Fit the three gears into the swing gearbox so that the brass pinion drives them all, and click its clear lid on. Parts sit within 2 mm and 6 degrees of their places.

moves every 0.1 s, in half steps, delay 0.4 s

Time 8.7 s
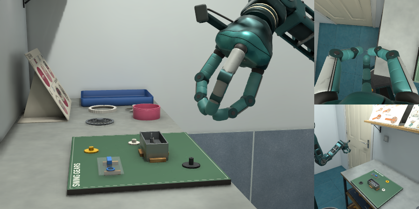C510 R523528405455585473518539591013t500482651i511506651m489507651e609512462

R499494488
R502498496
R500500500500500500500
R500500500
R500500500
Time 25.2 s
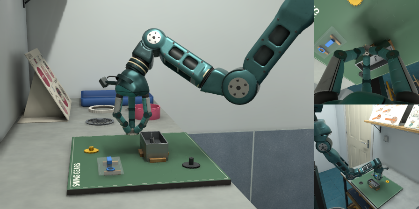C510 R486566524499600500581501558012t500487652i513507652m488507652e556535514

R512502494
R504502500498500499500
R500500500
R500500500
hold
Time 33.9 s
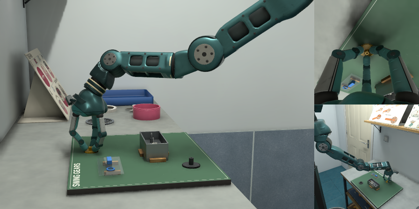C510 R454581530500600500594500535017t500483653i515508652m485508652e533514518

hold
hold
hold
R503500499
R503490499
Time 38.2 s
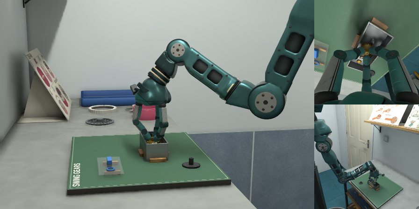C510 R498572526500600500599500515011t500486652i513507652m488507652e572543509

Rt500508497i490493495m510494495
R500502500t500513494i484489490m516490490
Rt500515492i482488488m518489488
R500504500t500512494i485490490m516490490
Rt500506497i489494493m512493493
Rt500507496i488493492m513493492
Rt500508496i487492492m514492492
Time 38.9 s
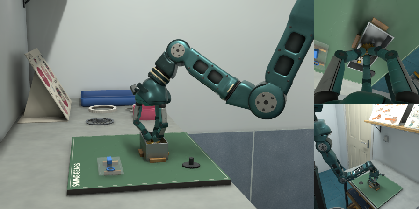C510 R498572526499600500599500515001t500493649i508505650m492505650e572543509

Rt500508495i486492490m515492490
R497502501500500500500
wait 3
R500500500
hold
hold
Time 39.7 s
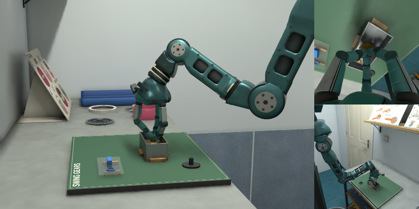C510 R498572527499600500599501515001t500493649i508505650m492505650e572543509

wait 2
Rt500507496i488493492m512493492
Rt500500499i496497497m505497497
Rt500493502i504502501m496502501
Rt500490503i506504502m494504502
Ri507504503m493504503
Rt500495502
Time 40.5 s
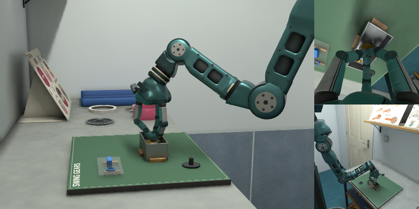C510 R498572527499600500599501515001t500493649i508505650m492505650e572543509

R500496500t500499501i502501501m498501501
R500490500
R508472493500498500500
R517454484499498502500
R537456464500494509500
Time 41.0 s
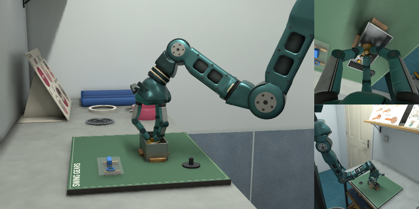C510 R498572527499600500599501515018t500483653i515509653m485509653e572543509

R559480442501490516500
R575506427501486521500
R578522424501486521500
R572532432500488518500
R561536441500492513500
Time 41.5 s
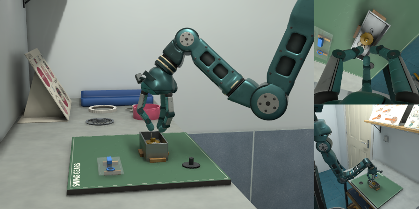C510 R503564521495600500598505518018t500483653i515509653m485509653e573543508

R546530455500494509500
R530520470501496507500
R514512485
R505506494
hold
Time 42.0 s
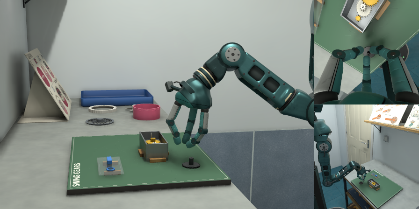C510 R521570503479598501594520529017t500483653i515509653m485509653e608547498

hold
R500502500500500496500
R500502500500500491500
R497506501500500482500
R497510501499500475500
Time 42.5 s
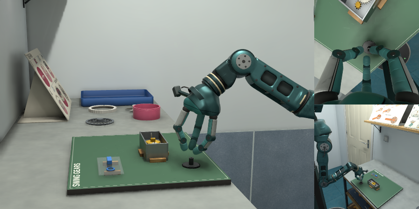C510 R523572501477597501593522529017t500483653i515509653m485509653e613546497

R498510499499500473500
R498510499500500478500
R500514500501500485500
R500518500499500493500
R501522498
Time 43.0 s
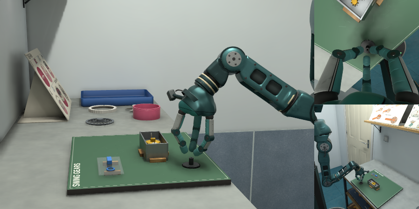C510 R523574501493600500595507529017t500483653i515509653m485509653e603547499

R500524500
R500524500
R500520500
R500512500
hold
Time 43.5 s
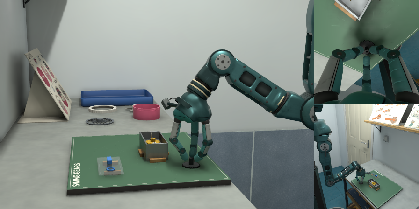C510 R523578501500600500596500529017t500483653i515509653m485509653e600548499

Rt500506500i496497500m504497500
hold
Rt500506500i496497500m504497500
Rt500501500i500500499m504497500
Rm502499500
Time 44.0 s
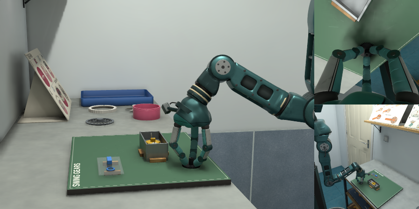C510 R523581501499600500596501529017t500484653i515508652m485508652e601547499

Rt500505498i495497498m504498498
Rt500506497i492495497m505497497
Ri493496497
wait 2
R502500501
R502490501
R499470502
R497452505
R489436515
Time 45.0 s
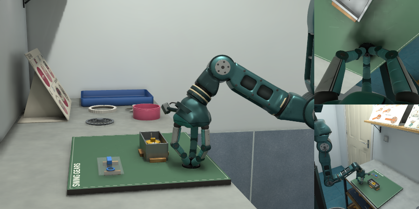C510 R523581501499600500596501529007t500489652i512507652m490506652e601548499

R476430526
R460442547
R445462565
R437482576
R436494578501498498500
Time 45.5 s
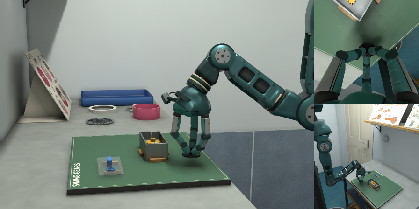C510 R523572502499600500596501529007t500489652i512507652m490506652e596548500

R439500577
R442500570
R453500557
R463500545
R475500530
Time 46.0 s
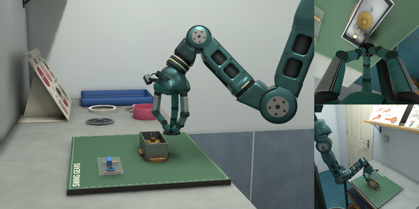C510 R507563520500600500595500530007t500489652i512507652m490506652e573543509

R484500519
R493500510
hold
hold
hold
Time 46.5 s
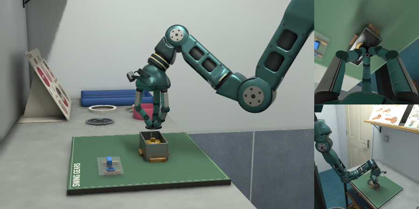C510 R497563533500600500595500530007t500489652i512507652m490506652e565539515

R501502498
R501506498499496502500
R500508500501494503500
R500510500502492501500
R498510499500492500500
R499512497500492500500
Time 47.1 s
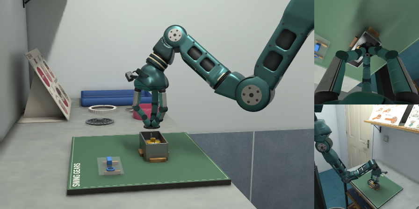C510 R497564533500600500595500531007t500489652i512507652m490506652e566539515

R498512499
R500512500500498500500
R500510500
R500510500
R500510500
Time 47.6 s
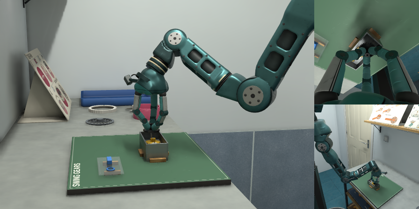C510 R497567533499600501593501537007t500489652i512507652m490506652e566540515

R500512500
R500512500
R500510500
R500510500i494495497m505498497
R500510500i494495497m505499497
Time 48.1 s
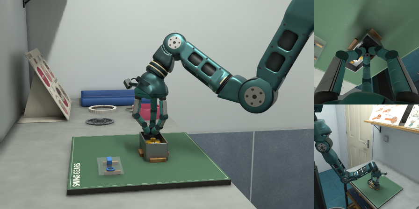C510 R497569533499600500593501537007t500489652i512507652m490506652e567540514

Ri494495497m505499497
R500504500i494495497m505498498
Ri494495497m505499498
Ri494495497m505499498
R500500500i494495497m505499498
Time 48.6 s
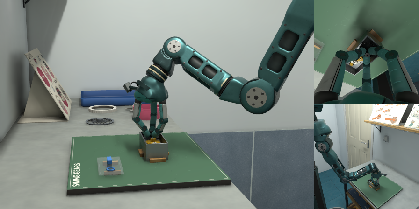C510 R497571533499600500593501537007t500489652i512507652m490506652e568541514

Ri494495497m505499498
Ri494495497m505499498
Ri494495497m505499498
Ri494495497m505499498
Ri494495497m505499498
Rt500502499i497498499m503499499
Rt500499500i499500500m501500500
Ri501500500m499500500
Rt500499500i502501500m498501500
R500502500t500498500i502501500m498501500
Rt500497500i503502500m497502500
Rt500497500
Rt500497500i503502500
Rm498501500
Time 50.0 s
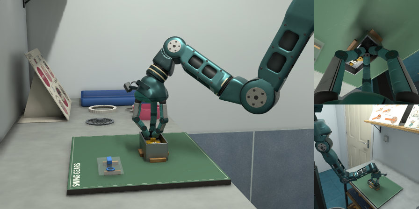C510 R497571533499600500593501537010t500488653i513508653m489507652e568541514

Ri502501500m498501500
R500494500t500499500
R500482500
R497466496500498500500t500495500i503502500m497502500
R491450487501496503500i501501500
R490454480503488504500t500497500
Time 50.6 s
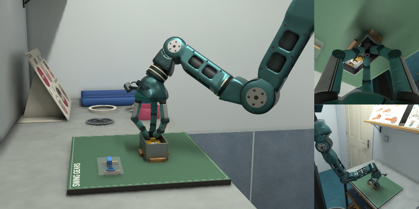C510 R497571533499600500593501537017t500484652i516509652m486508652e568541514

R488472479506476507500
R489492477506466510500
R488500474508462511500
R485502471508462511500
R484502468508464511500
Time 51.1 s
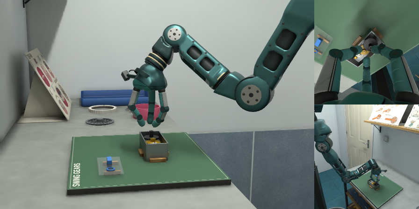C510 R495562531497600502590502543025t500479652i518510652m482510652e565539514

R482504467508464511500
R482506467508464511500
R483506470508464511500
R485506471508464511500
R485506471508464511500
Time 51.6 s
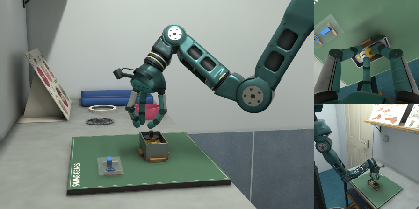C510 R491562523485599507569505572025t500479652i518510652m482510652e565540512

R483506470508462511500
R482508467508464511500
R480508464508464511500
R478510458506464510500
R478510458506462510500
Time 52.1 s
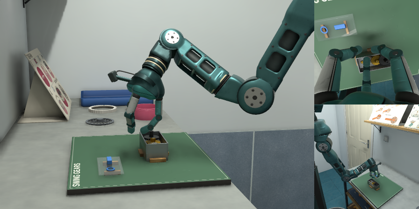C510 R486563516474596508545504589025t500479652i518510652m482510652e565540510

R477512460508462511500
R477512460507464512500
R479512461508466511500
R481512466506468510500
R486508473506474507500
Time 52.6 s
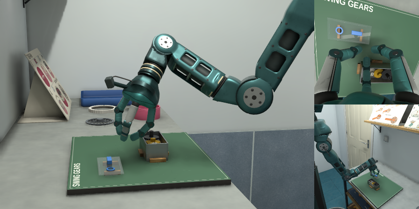C510 R481566506464593505513500599025t500479652i518510652m482510652e563539508

R491506482504484506500
R494502490503490504500
hold
R500500500
hold
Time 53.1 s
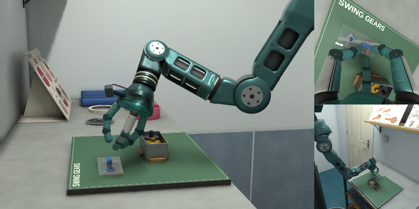C510 R476568497455589499486494599025t500479652i518510652m482510652e560538505

hold
R498500499500500496500
R496502500500500491500
R493506501500502482500
R490510502499502473500
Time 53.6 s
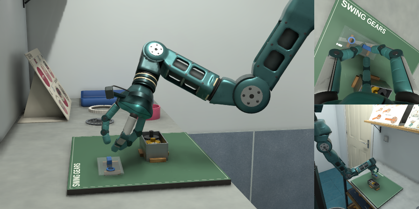C510 R475569496454589499483493598025t500479652i518510652m482510652e560538505

R487510500501500465500
R485512499503500461500
R485512499503500461500
R487512498501500465500
R491510500499502473500
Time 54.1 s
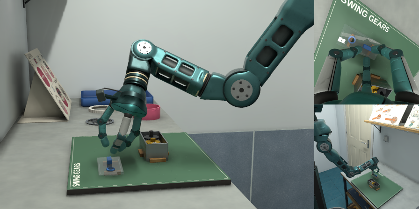C510 R474571496471596499483496598025t500479652i518510652m482510652e550532506

R496510500500502482500
R497514501500500491500
R500520500
R500524500
R500522500500500500500
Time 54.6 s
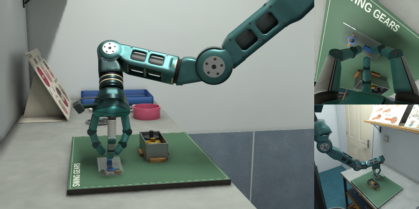C510 R471574496499600500483500599025t500479652i518510652m482510652e535519506

hold
R500504500
Rt500504500i497498500m503498500
hold
Rt500505500i496498500m503498500
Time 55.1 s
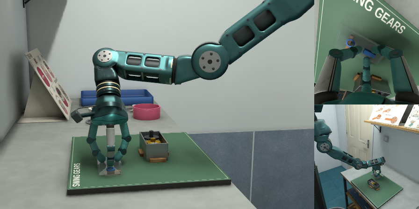C510 R471579496500600500482500598025t500479652i518510652m482510652e534518506

Rt500505500i496498500m504498500
Ri496498500
Rt500505500i500500501m504498500
Rt500501500i501500500m504498500
Rt500503498i496498498m503498498
Rt500506496i491495495m507496495
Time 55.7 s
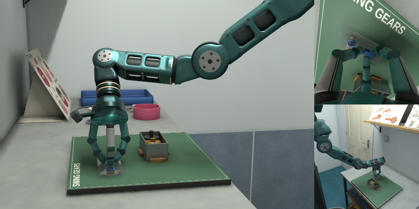C510 R471578496500600500482500598016t500484652i515508652m486508652e534517506

Rt500509496i488493494m510494494
hold
hold
R501492503
R499484502502498501500
R491476500501490512500
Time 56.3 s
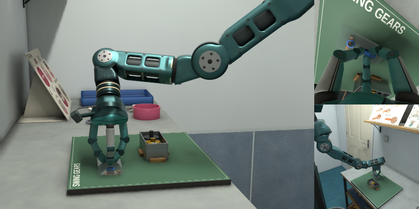C510 R471579496500600500482500598011t500487652i513507652m489507652e534517506

R483472499501480525500
R476470500503468539500
R469470501506458547500
R464472501512452550500
R463470503519450549500
R465470503525448545500
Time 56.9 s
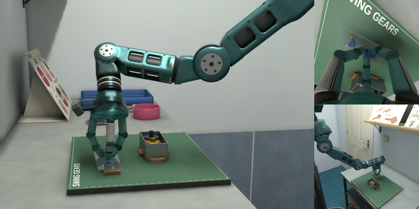C510 R469574496492600500476498597011t500487652i513507652m489507652e535520506

R469472505529448541500
R473474505533450538500
R479474508536450535500
R484476510542450533500
R490480513546452529500
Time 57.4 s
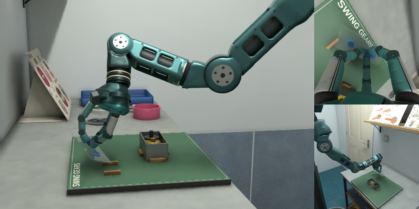C510 R458565497448585500442465574010t500487652i513507652m489507652e542526504

R496482514549454523500
R502482514551454518500
R510484516555454511500
R517488519556454504500
R525492521555454500500
